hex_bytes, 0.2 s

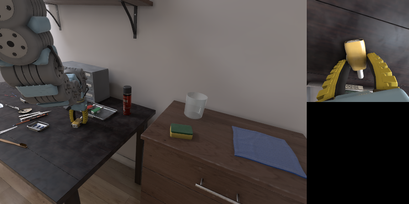R -395 504 735, -8 100 0, -100 -8 -6, 43. Base. Camera 514, 3 42 91, 100 -8 0

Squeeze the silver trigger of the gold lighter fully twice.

8008008008008008006FC800800800
